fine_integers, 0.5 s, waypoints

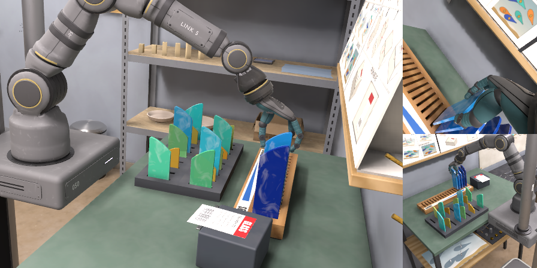R 594 110 169, 2 0 -100, 99 15 2, 40, tips 13 10 105, 17 54 104, 3 73 106. Base. Camera 652 -805 498, -23 91 -34, 96 27 8
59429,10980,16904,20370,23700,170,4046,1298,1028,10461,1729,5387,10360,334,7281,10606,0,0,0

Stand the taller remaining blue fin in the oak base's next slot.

59416,10906,15964,20367,23696,169,2543,1184,2440,10268,1732,5368,10355,385,5880,10361,13,-2,-1
